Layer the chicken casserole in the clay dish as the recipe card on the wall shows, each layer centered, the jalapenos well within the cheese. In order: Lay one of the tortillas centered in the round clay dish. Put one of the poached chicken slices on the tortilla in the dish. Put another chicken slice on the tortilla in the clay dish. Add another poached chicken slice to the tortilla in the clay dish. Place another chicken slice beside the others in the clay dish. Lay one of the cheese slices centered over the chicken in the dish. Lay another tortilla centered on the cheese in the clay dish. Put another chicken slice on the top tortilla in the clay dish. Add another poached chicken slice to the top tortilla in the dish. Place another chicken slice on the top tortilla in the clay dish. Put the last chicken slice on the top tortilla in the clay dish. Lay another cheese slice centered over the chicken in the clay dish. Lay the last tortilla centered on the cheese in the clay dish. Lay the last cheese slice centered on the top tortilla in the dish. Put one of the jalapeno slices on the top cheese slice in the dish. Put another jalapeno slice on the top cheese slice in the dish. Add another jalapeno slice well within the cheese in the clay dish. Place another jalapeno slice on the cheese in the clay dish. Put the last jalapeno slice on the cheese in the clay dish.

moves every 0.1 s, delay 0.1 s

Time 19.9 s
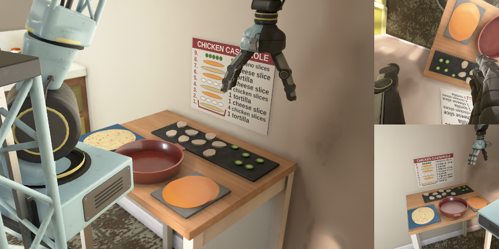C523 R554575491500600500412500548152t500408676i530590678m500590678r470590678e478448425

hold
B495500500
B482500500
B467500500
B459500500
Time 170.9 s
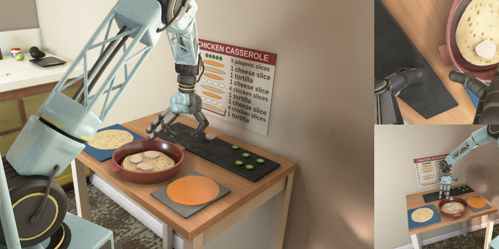C523 R503641550496600499401495487047t500464658i530623658m500534660r470625657e488510452

R536502541501531497500
R536503540500530497500
R535506540500529497500
R530512534500525497500
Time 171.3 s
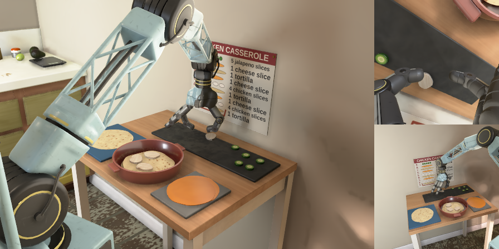C523 R520643567498600499406499533047t500464658i530623658m500534660r470625657e489522466

R523518526500519498500
R514520516500511498500
R507518507500505499500
R501509502501501499500
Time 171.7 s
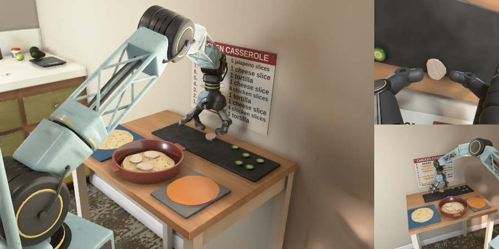C523 R528650577500600498417501556047t500464658i530623658m500534660r470625657e489537477

hold
R500500499
hold
hold
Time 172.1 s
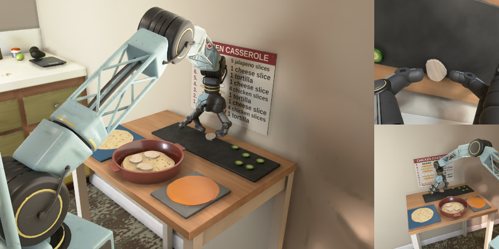C523 R528652577501600499417501556047t500464658i530623658m500534660r470625657e490538478

hold
R500501501
R500503501
R500505501
R500505501
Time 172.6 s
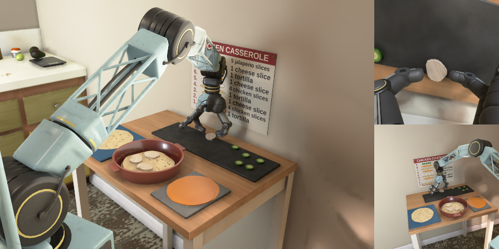C523 R528652578501600499417501556047t500464658i530623658m500534660r470625657e490538478

R500506502
R500506501
R500505500
R500503499
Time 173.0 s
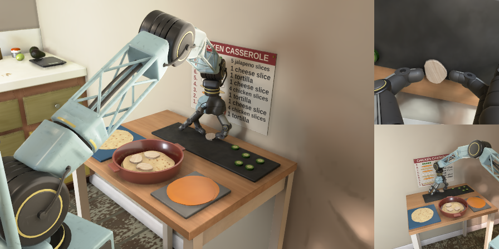C523 R528655578501600499417501556047t500464658i530623658m500534660r470625657e490540479

R500503500
R500502500
R500502500
R500503500
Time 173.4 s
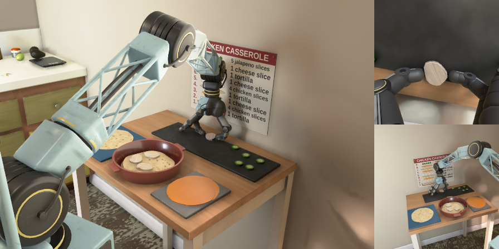C523 R528656578501600499417501556047t500464658i530623658m500534660r470625657e490540479

R500500500
Rm500501501
Rm500501501
hold
Rm500501501
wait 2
R500500500
R500499500m500500501
Rt500504500m500496500
Rm500495500
Rm500495500
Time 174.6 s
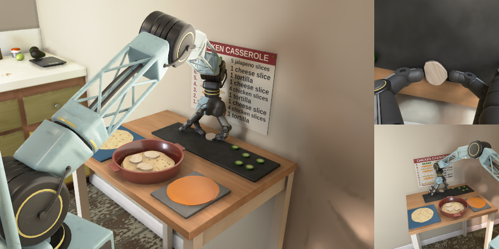C523 R528656578501600499417501556046t500464658i530623658m500533660r470625657e490540479

Rt500504500m500495500
Rt500506500m500495500
Rm500495500
Rm500494500
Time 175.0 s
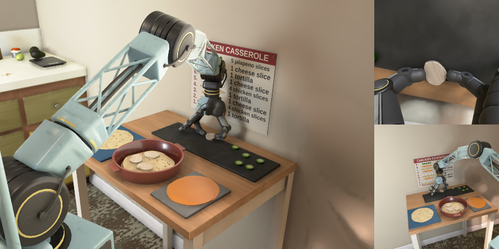C523 R528656578501600499417501556037t500468658i530623658m500528661r470625657e490540479

Rt500500499m500498499
Rt500502498i500499501m500495497r500496504
Ri500496504r500493506
Rt500503499i500494505m500495498r500493506
Ri500494505r500493505
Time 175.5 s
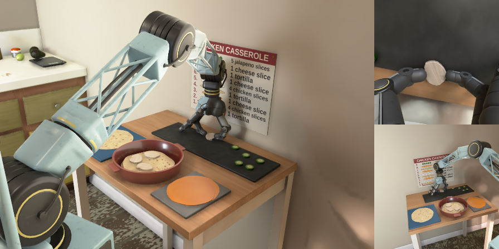C523 R528656578501600499417501556034t500469658i530622660m500527660r470622660e490540479

Ri500495504r500493506
Rr500492506
hold
Rr500496503
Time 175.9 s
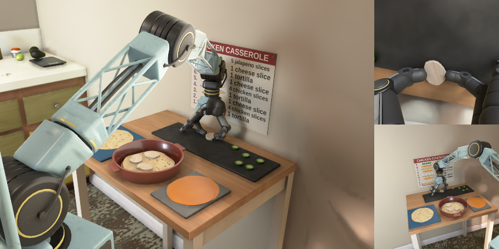C523 R528655578501600500417501556034t500469658i530618663m500526660r470616664e490540479

R501501499i500497502r500496503
hold
R501500499i500497502r500497502
Ri500495503
Ri500495503r500497502
R500500500i500495504r500496503
Ri500494504
R501499499
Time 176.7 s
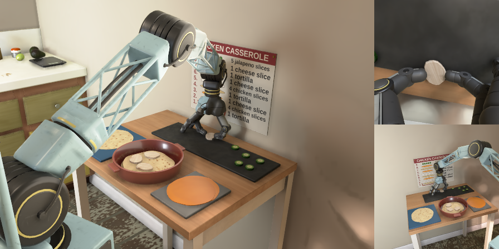C523 R528655578500600500417501556033t500469658i530615665m500526660r470615665e490540479

R501498499i500497502r500497502
R501497500i500496502
R500495500
R498489499500502500500r500498501
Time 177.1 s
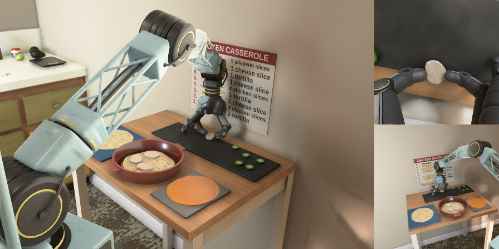C523 R529654578501600500417501556031t500470658i530611667m500525659r470612667e490539479

R497483497500504500500t500502500m500498500
R492478490500513500500t500500501i500515489m500501501r500512490
R491483489500514500500t500503500i500516488m500498501r500514489
R495492494500507500500t500505500m500496501
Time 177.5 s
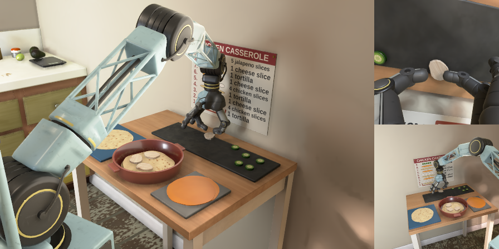C523 R527648576501600500423501563027t500472658i530612666m500522659r470613666e488534476

Rt500506500i500505496
Rt500505500m500495500
Rt500504500m500495500
Rt500503500m500495500
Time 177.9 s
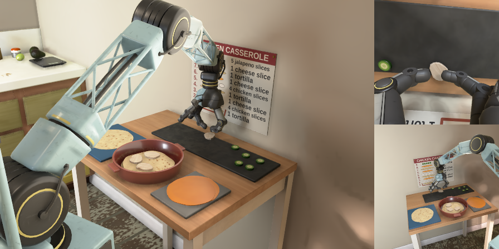C523 R526646575501600500427501568018t500477658i530625657m500518660r470624657e487531475

Rt500504500m500495500
Rt500504500m500495500
Rt500504499m500495500
Rt500505499m500495500
